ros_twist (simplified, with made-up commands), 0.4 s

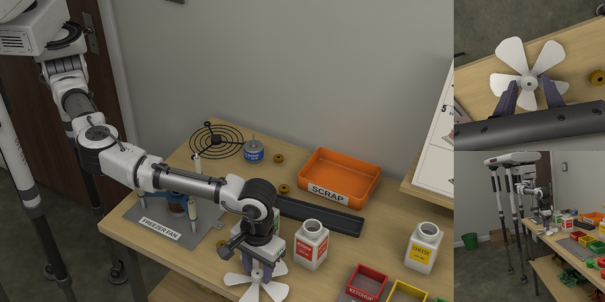R 790 -400 35, 0 -1 -100, -87 49 0, 41. Base. Camera 883 -1124 998, -15 75 -64, 99 16 -5

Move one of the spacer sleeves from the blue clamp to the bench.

twist: {linear: {x: -0.092, y: 0.068, z: 0.154}, angular: {x: 0.00, y: -0.01, z: 0.06}}
gripper: {position: 0.035}
cmd_vel: {linear: {x: 0.000, y: 0.000}, angular: {z: 0.000}}
